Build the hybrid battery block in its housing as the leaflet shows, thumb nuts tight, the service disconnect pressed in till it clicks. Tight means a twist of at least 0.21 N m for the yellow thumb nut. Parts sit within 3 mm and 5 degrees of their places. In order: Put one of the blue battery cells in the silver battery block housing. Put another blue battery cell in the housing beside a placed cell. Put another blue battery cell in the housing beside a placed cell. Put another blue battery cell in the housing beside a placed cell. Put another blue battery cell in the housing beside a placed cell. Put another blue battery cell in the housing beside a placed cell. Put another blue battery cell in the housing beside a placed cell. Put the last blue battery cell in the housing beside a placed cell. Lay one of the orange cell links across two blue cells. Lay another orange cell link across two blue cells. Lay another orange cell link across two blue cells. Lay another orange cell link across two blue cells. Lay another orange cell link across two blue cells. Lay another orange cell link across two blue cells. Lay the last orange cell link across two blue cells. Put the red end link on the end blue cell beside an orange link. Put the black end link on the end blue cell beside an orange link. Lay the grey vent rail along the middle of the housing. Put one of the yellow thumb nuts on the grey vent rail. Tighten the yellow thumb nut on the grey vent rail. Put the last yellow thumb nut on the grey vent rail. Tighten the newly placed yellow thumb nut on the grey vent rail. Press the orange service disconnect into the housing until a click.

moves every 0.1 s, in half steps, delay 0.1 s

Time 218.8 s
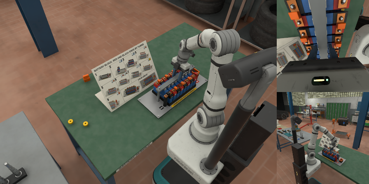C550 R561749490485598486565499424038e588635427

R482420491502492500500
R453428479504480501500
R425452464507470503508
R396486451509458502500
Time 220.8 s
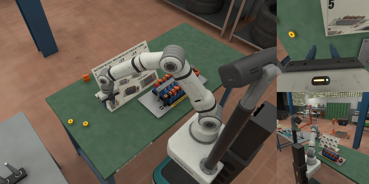C550 R454757439497600497575504567046e534653420

R374544442504446499500
R392538450504454499500
R415534462502464500500
R444526475502476500500
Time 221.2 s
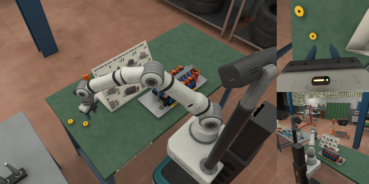C550 R429765427499600499546501589046e515671416

R464520483500484500500
R480512490500490500500
R489510496
hold
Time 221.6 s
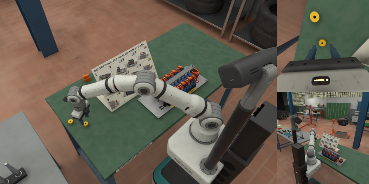C550 R420769423501600500533500594046e508681414

hold
hold
R502514500
R504530499
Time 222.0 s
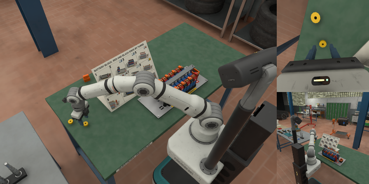C550 R420770423500600500533500594046e507681414

R504542499
R502540500
R500532500
R500522500
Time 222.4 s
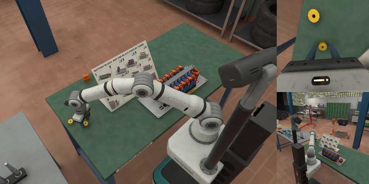C550 R421778423500600500533500594046e506683414

hold
hold
hold
R500500500500500502474
hold
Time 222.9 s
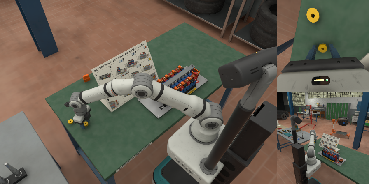C550 R421780423500600500533500594046e506685414

hold
R500498500
hold
hold
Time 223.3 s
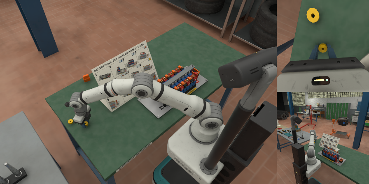C550 R421780423499600500533500594029e506684414

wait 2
R500486500
R502470500500498500500
R515450505500492500500
R533444512500482498500
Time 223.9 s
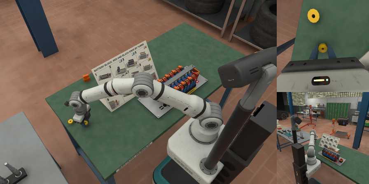C550 R421777423499600500533500594029e507683414

R555442522500472500500
R573446528500462500500
R593450535500452500500
R606452542500442498500
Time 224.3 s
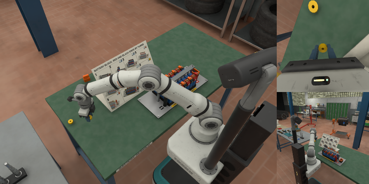C550 R430766427499600500515500599029e515670415

R622454547502434498500
R630454549502430500500
R635456551500428500500
R637458552500426498500
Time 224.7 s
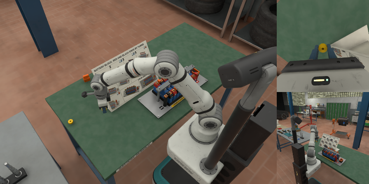C550 R457756437499600500466499594029e539650418

R637462554502426498500
R637464554502426500500
R639466554500426500500
R637466554500424498500
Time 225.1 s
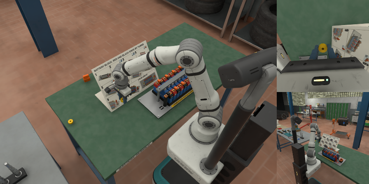C550 R481749446499600500429499570029e555641419

R637468554502424498500
R635468553502426500500
R628472550502432500500
R615476546502438498500
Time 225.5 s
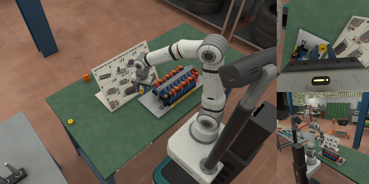C550 R508743457499600499403499525029e576635416

R591486537502450498500
R569492527502462498500
R547500519502474498500
R529506513500484498500
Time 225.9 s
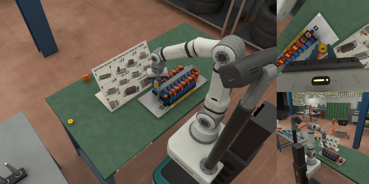C550 R529740464500600500401500487029e588633410

R514510507500492500500
R505510503
R500508500
hold
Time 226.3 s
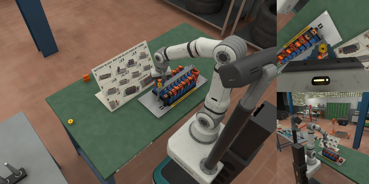C550 R532741466500600500402500481029e588633410

hold
hold
hold
R502504500
R502508498502500500500
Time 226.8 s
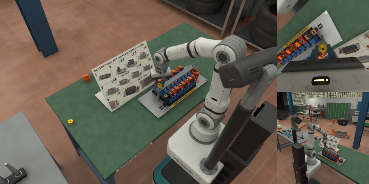C550 R532742466500600500402500482029e587633410

R502512498
R502512498
R500512500
R500512500
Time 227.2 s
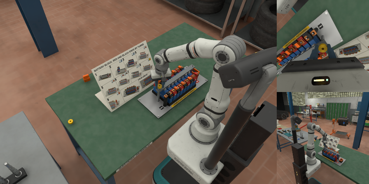C550 R532744465500600501402500482029e587633411

R500512500
R500510500
hold
hold
